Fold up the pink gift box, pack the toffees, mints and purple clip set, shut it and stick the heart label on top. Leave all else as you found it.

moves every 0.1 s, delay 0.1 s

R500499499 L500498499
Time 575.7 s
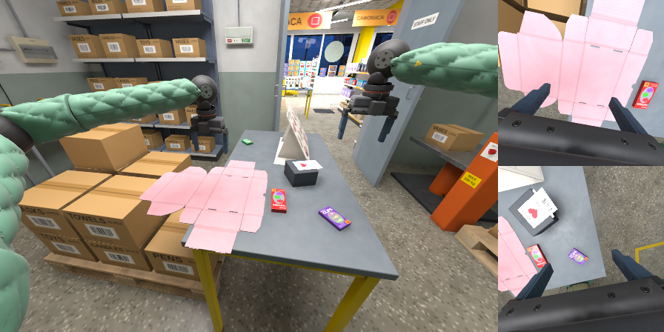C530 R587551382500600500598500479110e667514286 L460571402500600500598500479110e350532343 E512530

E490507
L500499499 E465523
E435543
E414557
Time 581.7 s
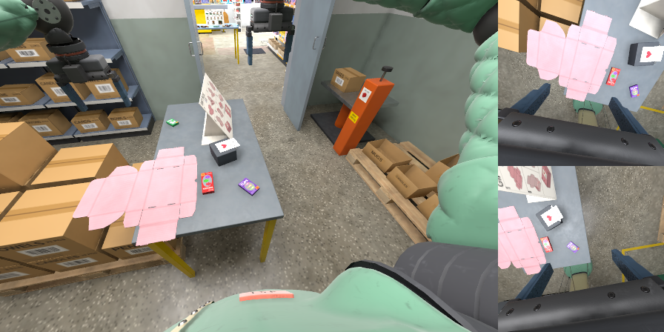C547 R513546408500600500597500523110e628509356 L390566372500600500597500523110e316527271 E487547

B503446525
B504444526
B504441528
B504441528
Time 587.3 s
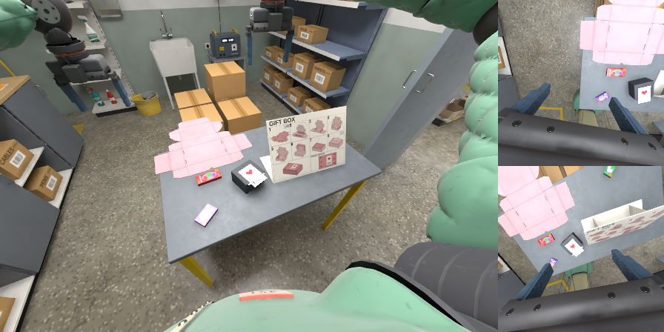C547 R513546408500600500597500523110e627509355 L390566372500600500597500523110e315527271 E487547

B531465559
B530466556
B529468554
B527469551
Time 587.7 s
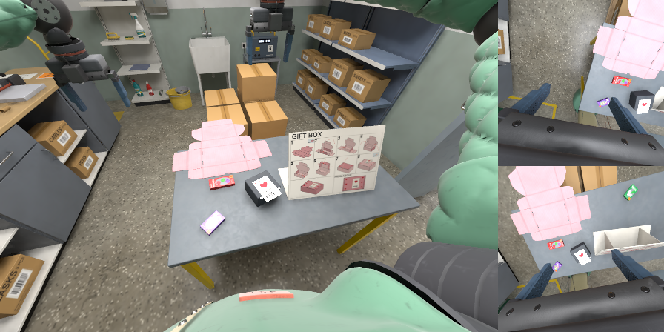C547 R513546408500600500597500523110e627509355 L390566372500600500597500523110e315527271 E487547

B524472546
B523474544
B520478538
B517480533
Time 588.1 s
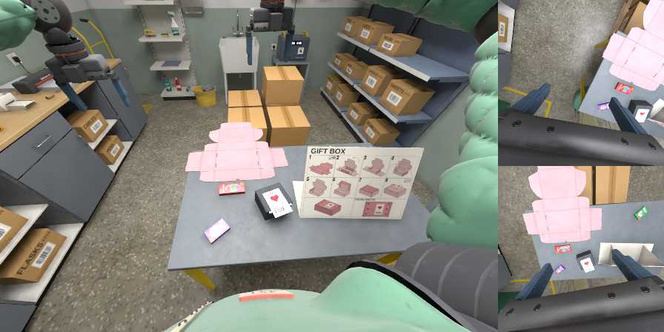C547 R513546408500600500597500523110e627509355 L390566372500600500597500523110e315527270 E487547

B515482529
B513485525
B510488519
B507491514
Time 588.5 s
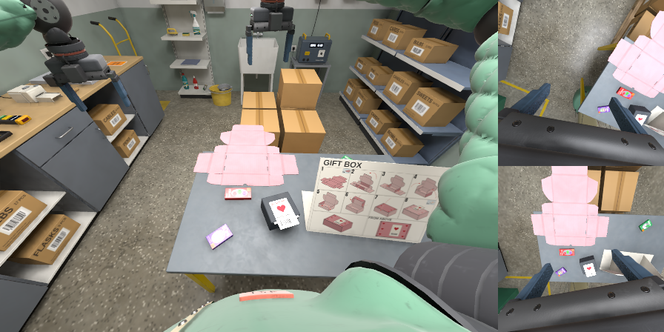C547 R513546408500600500597500523110e627509355 L390566372500600500597500523110e315527271 E487547

B504495509
hold
hold
hold
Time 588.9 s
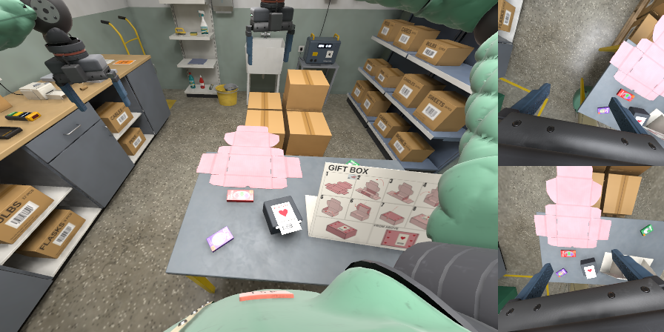C547 R513546408500600500597500523110e627509355 L390566372500600500597500523110e315527270 E487547

hold
hold
hold
hold
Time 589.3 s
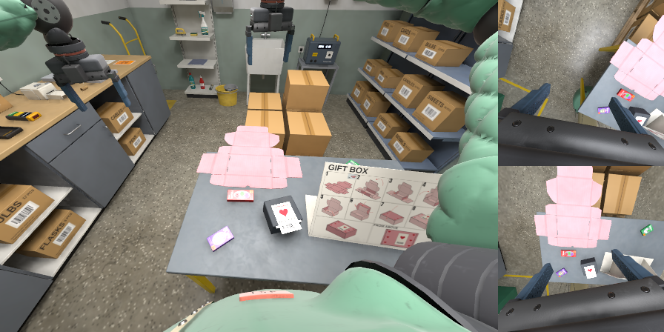C547 R513546408500600500597500523110e627509356 L390566372500600500597500523110e315527271 E487547

hold
hold
R500508495500507500500 L513507503502507499500
R500518492500514500500 L526515509504515497497
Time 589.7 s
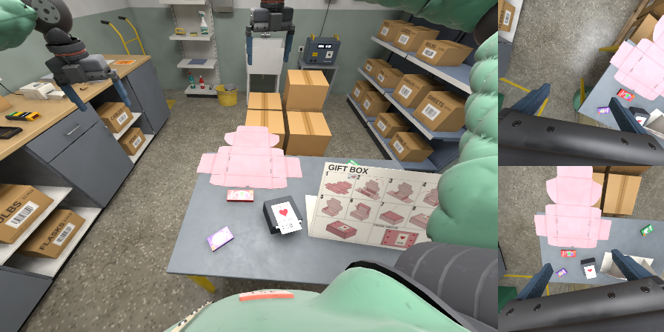C547 R513546408500600500597500523110e627509355 L390566372500600500597500523110e315527271 E487547

R500523492500516501500 L532519512504518496500
R500521493501516501500 L532518512505518496500
R500521491501517501500 L532518511505517496500e509510522
R499521490501516501500 L531518510505517496500e510508522
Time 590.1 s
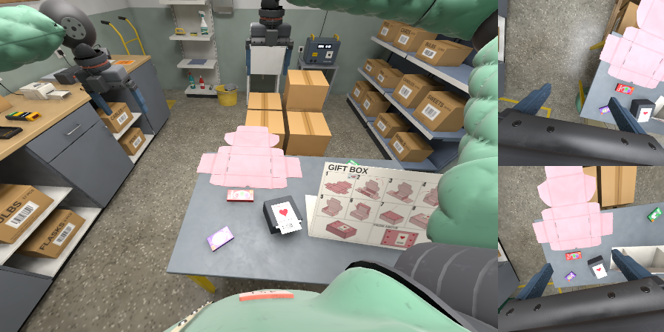C547 R512555405500600500600500501110e629512355 L402574377506600505600494499107e317531278 E487547

R499522490500516500500e498504503 L531518510505517496500
R499522491500516500500 L531519510505517496496
R499522491500516501500 L530519511505517496500
R499523491500516501500 L530520512504517496500
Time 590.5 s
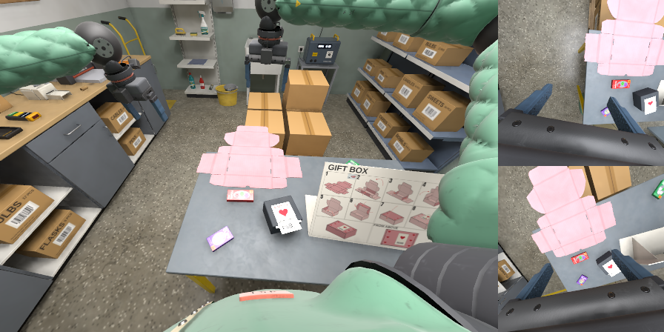C547 R512565402500600501597501476110e630513355 L415582382513599510596490472103e321535285 E487547

R499524491501516500500 L532521512504518496500
R499523492501516500500 L531521511505517496500
R499524490500516501500e497508505 L531521510505517496500e515517522
R499525490500516501500e497508505 L532522511505517496496e517517524
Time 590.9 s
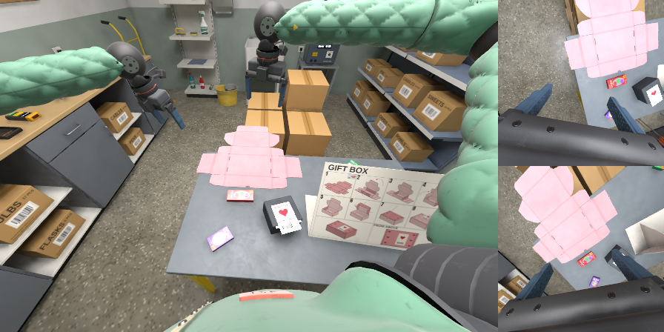C547 R511576398499600502588502453110e631517355 L428592388522597511584487448103e325542294 E487547

R499525490501516500500e496509506 L532522511505517496500e517519525
R498526491501516500500e495510507 L532524511505517496500e518522525
R498527491500516501500e494512507 L532526512505517496500e520524526
R498528491500516501497e495512507 L533527512505517496497e520525527
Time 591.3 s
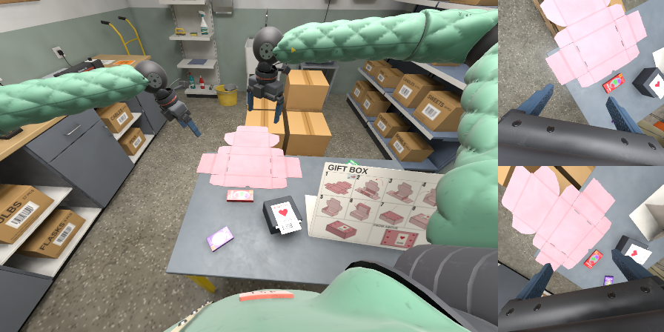C547 R510588395499600503574503433110e631520356 L443603393530595511567487427099e331549303 E487547

R499529490501516501500e494512507 L534527513505517496500e522526527
R498531489501516500500e493512508 L535529512505517496500e525527526
R498532490500516500500e493514509 L535530512505517496500e527529526
R498534490500516500500e492516509 L535531513505518496497e529530525
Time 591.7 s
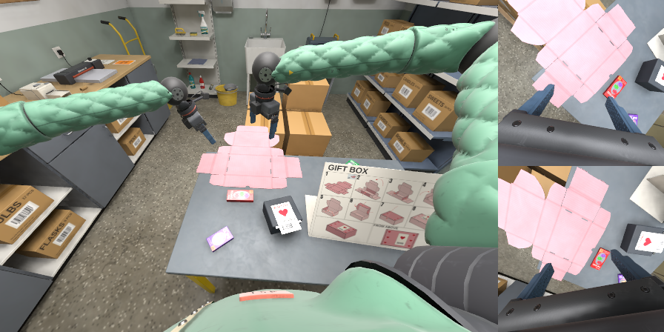C547 R510601391499600504555504417107e631524357 L457616399538592508545489411096e339558313 E487547

R498535490501517501500e492517509 L535533513505518496500e530530525
R498535489501516501500e491518509 L535533513505517496500
R498536489501516501500e491517509 L535533513505516496500
R498539489500516500500 L535534513505516496497
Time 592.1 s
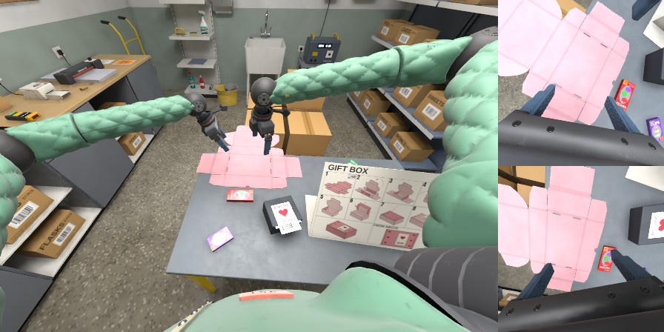C547 R509617387499600505533504406107e629530359 L473630405545589503518494402093e351569323 E487547

R497539489500516500500 L532537511504515497500
R497539490501516501500 L526540509503513497500
R498540490501516501500e489523509 L514541504502507498500e523529507
R498542490500514500500e487523510 L504541500e515524502
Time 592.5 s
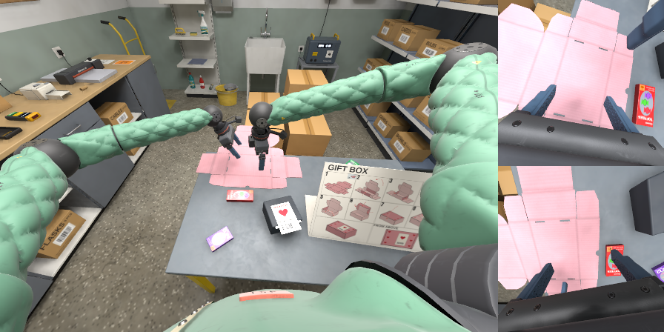C547 R508635383500600505509505401107e626538362 L487647411549587497496499400090e364583330 E487547

R497542493500509500500e487525509 L498536499e511522500
R499542496501505500500e489526508 L498532498e511521500
R500538498e489523507 L499526499
R500531499 L500519499
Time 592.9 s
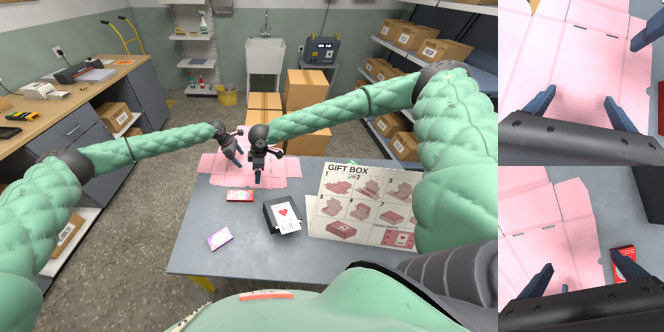C547 R508654380501600505494505400107e622548366 L488664411550586496494499400090e368591329 E487547

R500518498 L500511499
R500506499
L500511498500500501500
hold
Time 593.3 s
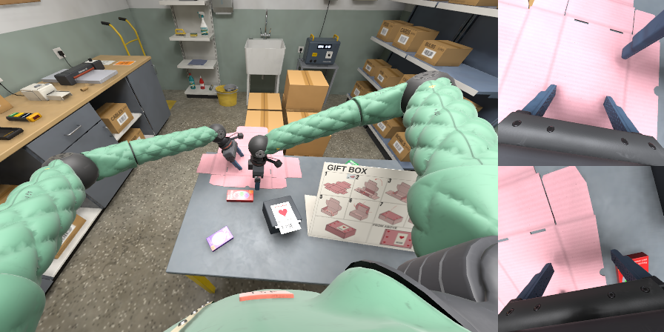C547 R508663381500600506494506400107e620553368 L488667412551586497494500400089e369593330 E487547

hold
hold
R499497499
R498497499
